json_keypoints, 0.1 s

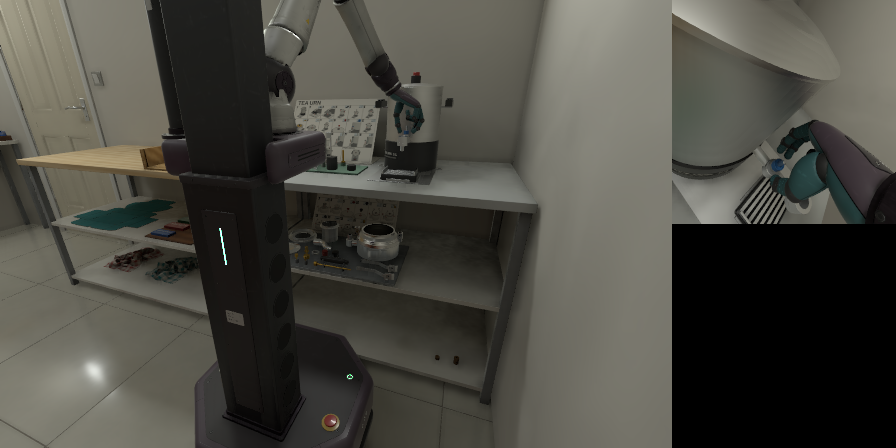R 559 -229 943, 4 2 -100, 35 -94 0, 31, tips 15 24 124, 23 70 125, 6 69 125, -10 42 62, -21 39 57. Base. Camera -598 -419 1044, 86 35 -37, 37 -93 -2
{"arm": {"points": [554.0, -231.2, 1063.3, 550.0, -205.4, 943.4, 567.9, -253.3, 943.4], "thumb": [14.7, 23.7, 124.4], "index": [23.5, 70.4, 125.3], "middle": [6.3, 69.4, 125.1], "ring": [-10.1, 42.0, 62.0], "little": [-21.3, 39.1, 56.6]}, "base": [0.0, 0.0, 0.000]}

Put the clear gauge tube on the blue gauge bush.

{"arm": {"points": [553.6, -231.0, 1073.7, 549.6, -205.2, 953.8, 567.5, -253.1, 953.8], "thumb": [14.7, 24.0, 124.4], "index": [23.6, 69.7, 125.5], "middle": [6.3, 69.8, 124.9], "ring": [-10.1, 42.0, 63.9], "little": [-21.5, 39.3, 59.0]}, "base": [0.1, -0.2, 0.000]}
